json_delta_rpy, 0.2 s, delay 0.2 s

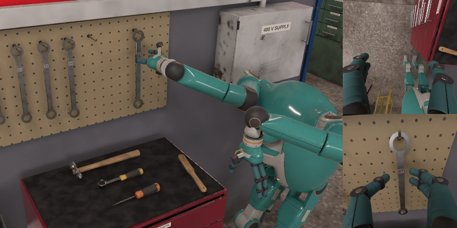R 525 -378 457, -3 -100 -6, -100 3 0, 41, tips 0 -31 145, 12 28 146, -12 28 146. L 494 242 218, 0 0 -100, 0 -100 0, 126, tips 0 75 145, 12 -74 147, -12 -74 147. Camera 1299 978 1007, -50 -73 -46, -84 54 4

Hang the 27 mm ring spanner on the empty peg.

{"right": {"position": {"x": -0.6, "y": -18.3, "z": -1.4}, "rotation": {"roll": -0.3, "pitch": 0.2, "yaw": 0.4}, "grip": 0.20, "thumb": {"thumb_x": 0.0, "thumb_y": 1.8, "thumb_z": -0.5}, "index": {"index_x": 0.0, "index_y": -1.2, "index_z": -0.1}, "middle": {"middle_x": 0.0, "middle_y": -1.2, "middle_z": -0.1}}}
